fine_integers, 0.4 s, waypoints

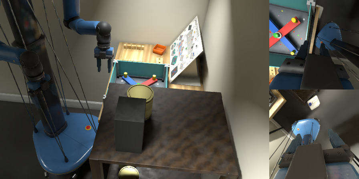R 233 -216 188, 14 0 -99, 0 -100 0, 94. L 327 112 195, 13 -23 -96, -89 -46 -1, 45. Base. Camera 1025 -688 1043, -39 62 -69, 84 55 2
23341,-21552,18768,31325,49,2254,9400,32666,11208,19491,25530,-15592,3482,4484,0,0,0

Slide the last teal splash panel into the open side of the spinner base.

23299,-21551,18806,31325,49,2264,9400,30486,10072,21232,25527,-15569,3454,9400,3,3,0
